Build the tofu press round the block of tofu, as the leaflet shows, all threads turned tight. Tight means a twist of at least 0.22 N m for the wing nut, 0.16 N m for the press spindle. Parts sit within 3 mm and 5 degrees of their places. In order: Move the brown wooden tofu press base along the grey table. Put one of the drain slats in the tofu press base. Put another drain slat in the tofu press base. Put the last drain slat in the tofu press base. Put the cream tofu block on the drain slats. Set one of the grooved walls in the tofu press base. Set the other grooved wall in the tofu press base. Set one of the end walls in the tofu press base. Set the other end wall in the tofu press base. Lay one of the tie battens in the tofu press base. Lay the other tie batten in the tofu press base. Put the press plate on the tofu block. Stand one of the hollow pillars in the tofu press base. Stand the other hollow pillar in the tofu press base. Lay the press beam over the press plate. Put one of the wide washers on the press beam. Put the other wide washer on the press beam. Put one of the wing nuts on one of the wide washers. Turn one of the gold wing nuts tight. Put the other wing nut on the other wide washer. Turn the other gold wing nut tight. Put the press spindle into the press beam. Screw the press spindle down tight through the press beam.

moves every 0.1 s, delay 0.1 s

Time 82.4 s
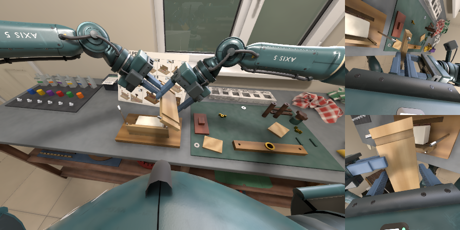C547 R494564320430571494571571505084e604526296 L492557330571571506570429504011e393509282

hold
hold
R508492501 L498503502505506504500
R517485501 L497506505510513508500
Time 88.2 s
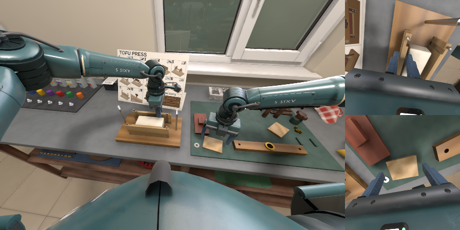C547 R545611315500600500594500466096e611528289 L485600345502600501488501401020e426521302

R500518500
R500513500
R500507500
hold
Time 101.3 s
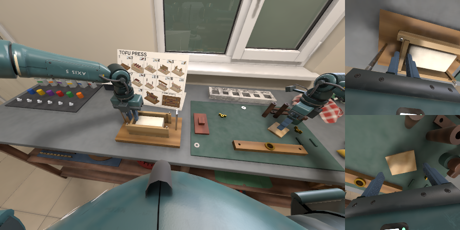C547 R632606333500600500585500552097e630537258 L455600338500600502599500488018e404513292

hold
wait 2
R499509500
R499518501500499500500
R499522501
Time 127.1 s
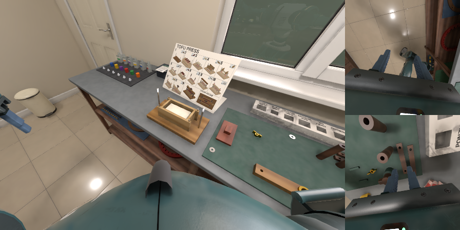C547 R679597289501600500560500580024e633540230 L386568294500600500587500549060e364537226

hold
hold
R501508500
R501517501
R501520501
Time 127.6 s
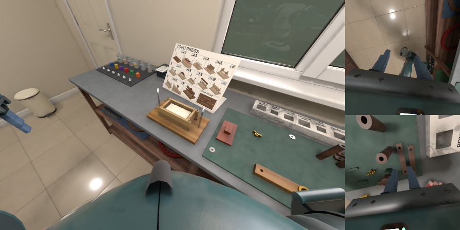C547 R680601289500600500560500580024e633540230 L386568294500600500587500549060e364537226

R501517501
R501509500
hold
R500500500
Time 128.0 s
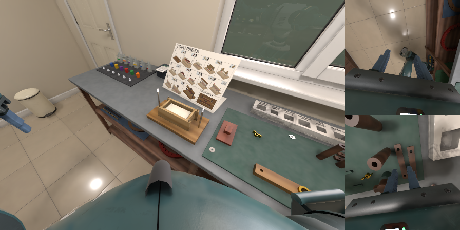C547 R680605290500600500560500580024e633540231 L386568294500600500587500549060e364537226

hold
R500501500
R499509500500500501500
R498517501
R499521501
R500521500
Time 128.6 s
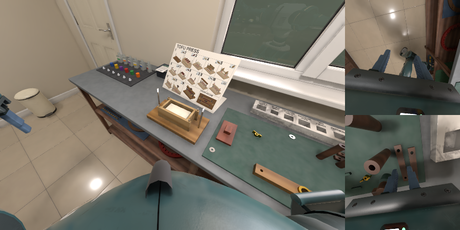C547 R679609290500600500560501580024e633540232 L386568294500600500587500549060e364537226

R500517500
R500512500
R500507500
hold
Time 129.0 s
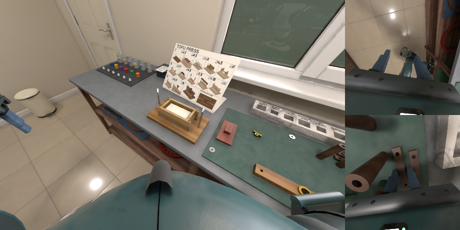C547 R679618290499600500560501580024e633540235 L386568294500600500587500549060e364537226

hold
R500500500500500500477
hold
hold
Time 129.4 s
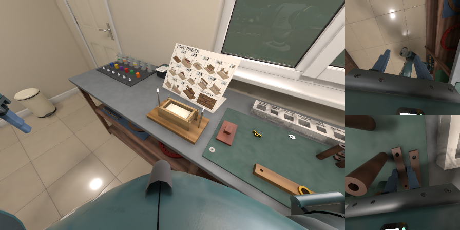C547 R679618290499600500560501580019e633540235 L386568294500600500587500549060e364537226

hold
hold
hold
R499489500
R499476500
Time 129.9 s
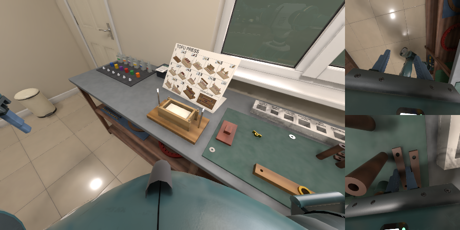C547 R679617290499600499560501580017e633540235 L386568294500600500587500549060e364537226

R498461500
R496451500500499500500e500502490
R494451501500498501500e499503492
R491458503500497501500
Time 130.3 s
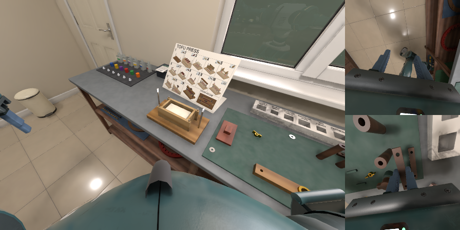C547 R678599290500600500559500581017e633540230 L386568294500600500587500549060e364537226

R481472506500494500500
R469485510500491500500
R456491514500487500500
R444493518500483500500
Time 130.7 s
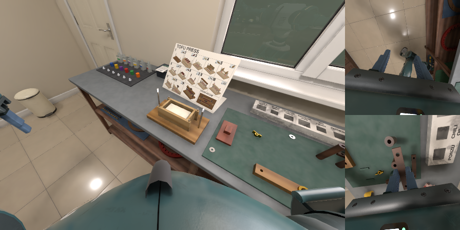C547 R668588294500600500550500587017e632540227 L386568295500600500587500549060e364537227

R439493520500482500500e500502501
R438494520500482501500e501502508
R438494520500482501500e501500512
R438493520500482501500e502497518
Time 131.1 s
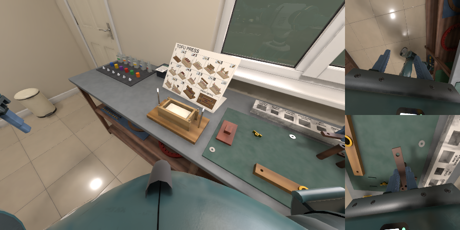C547 R641585302500600500524500597017e632540227 L386567294500600500587500549060e364537226

R438493520500482500500e501496523
R437494520500482500500
R437493521500481501500
R438493520500481501500
